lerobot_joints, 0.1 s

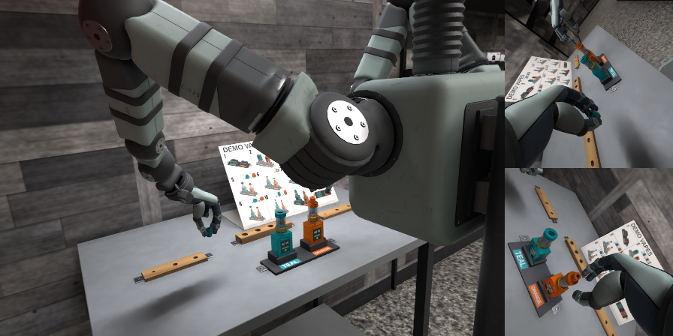R joints 153 0 30 143 16 25 5, 381 -72 180, 0 1 -100, 94 33 0, 28, tips 13 19 104, 20 60 105, 5 60 105, -9 34 55. L joints 146 42 -3 117 -6 -28 -99, 410 247 145, -1 -1 -100, -26 97 -1, 8, tips 12 -29 104, 20 -50 105, 5 -50 105, -8 -36 47. Torso joints 807. Base. Camera -230 507 451, 83 -50 -24, -53 -84 -7
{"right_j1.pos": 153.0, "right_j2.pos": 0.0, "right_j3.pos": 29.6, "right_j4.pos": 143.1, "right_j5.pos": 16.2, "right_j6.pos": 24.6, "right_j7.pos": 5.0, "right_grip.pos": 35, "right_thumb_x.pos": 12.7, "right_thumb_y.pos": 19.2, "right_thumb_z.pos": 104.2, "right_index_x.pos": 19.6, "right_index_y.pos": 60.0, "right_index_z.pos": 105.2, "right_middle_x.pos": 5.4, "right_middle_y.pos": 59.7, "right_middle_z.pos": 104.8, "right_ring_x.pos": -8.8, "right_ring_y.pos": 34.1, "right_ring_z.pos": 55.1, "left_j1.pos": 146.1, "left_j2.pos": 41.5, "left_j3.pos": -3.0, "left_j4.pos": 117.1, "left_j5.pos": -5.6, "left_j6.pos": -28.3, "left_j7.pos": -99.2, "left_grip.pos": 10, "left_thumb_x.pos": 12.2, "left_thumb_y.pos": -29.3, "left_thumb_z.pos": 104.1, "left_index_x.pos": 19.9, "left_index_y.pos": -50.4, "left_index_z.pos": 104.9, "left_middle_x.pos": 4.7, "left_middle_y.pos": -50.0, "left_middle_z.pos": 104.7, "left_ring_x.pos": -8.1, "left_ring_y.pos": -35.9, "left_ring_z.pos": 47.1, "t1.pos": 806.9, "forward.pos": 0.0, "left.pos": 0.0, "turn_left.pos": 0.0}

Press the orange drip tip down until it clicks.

{"right_j1.pos": 152.8, "right_j2.pos": 0.8, "right_j3.pos": 29.1, "right_j4.pos": 143.2, "right_j5.pos": 15.8, "right_j6.pos": 24.8, "right_j7.pos": 3.6, "right_grip.pos": 35, "right_thumb_x.pos": 12.9, "right_thumb_y.pos": 19.5, "right_thumb_z.pos": 104.2, "right_index_x.pos": 19.7, "right_index_y.pos": 59.9, "right_index_z.pos": 105.1, "right_middle_x.pos": 5.3, "right_middle_y.pos": 59.8, "right_middle_z.pos": 104.8, "right_ring_x.pos": -8.8, "right_ring_y.pos": 34.1, "right_ring_z.pos": 55.1, "left_j1.pos": 146.1, "left_j2.pos": 41.6, "left_j3.pos": -2.9, "left_j4.pos": 117.4, "left_j5.pos": -5.6, "left_j6.pos": -27.7, "left_j7.pos": -98.7, "left_grip.pos": 0, "left_thumb_x.pos": 12.2, "left_thumb_y.pos": -35.8, "left_thumb_z.pos": 102.1, "left_index_x.pos": 19.5, "left_index_y.pos": -48.4, "left_index_z.pos": 104.7, "left_middle_x.pos": 5.0, "left_middle_y.pos": -45.7, "left_middle_z.pos": 103.0, "left_ring_x.pos": -8.1, "left_ring_y.pos": -35.5, "left_ring_z.pos": 47.5, "t1.pos": 807.0, "forward.pos": 0.1, "left.pos": 0.1, "turn_left.pos": 0.0}
